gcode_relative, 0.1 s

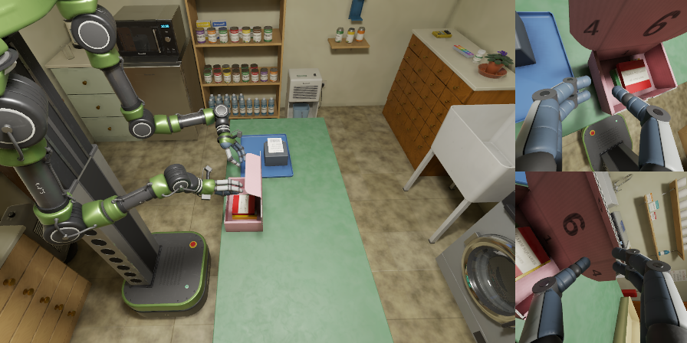R 503 -60 1074, 94 12 -31, 33 -31 89, 31, tips 0 -24 145, 12 23 147, -12 24 147. L 504 176 989, 48 -43 -77, -38 -89 26, 30, tips 0 24 145, 12 -23 147, -12 -23 146. Base. Camera 577 -684 1870, 1 67 -74, 100 -2 -1

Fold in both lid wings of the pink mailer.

T1 G91 G1 X2.2 Y-13.6 Z-5.0 A3.4 B2.3 C0.9 S31.3
T2 G91 G1 X3.7 Y2.9 Z5.6 A0.1 B-2.2 C-1.5 S30.4
